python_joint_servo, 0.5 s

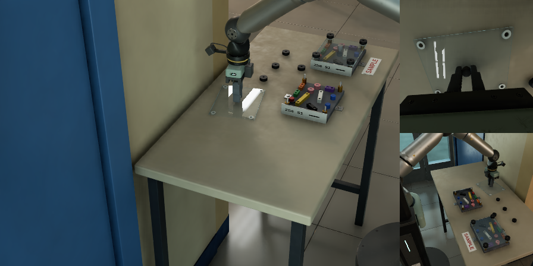R joints 69 56 -20 78 22 50 -14, 134 -615 823, 0 0 -100, -99 -16 0, 17. Torso joints 521. Camera 1689 48 1849, -73 -38 -57, -44 90 -3
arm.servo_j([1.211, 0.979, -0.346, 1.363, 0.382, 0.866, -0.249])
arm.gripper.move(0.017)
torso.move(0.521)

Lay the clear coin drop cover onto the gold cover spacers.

arm.servo_j([1.177, 0.770, -0.387, 1.585, 0.357, 0.857, -0.245])
arm.gripper.move(0.000)
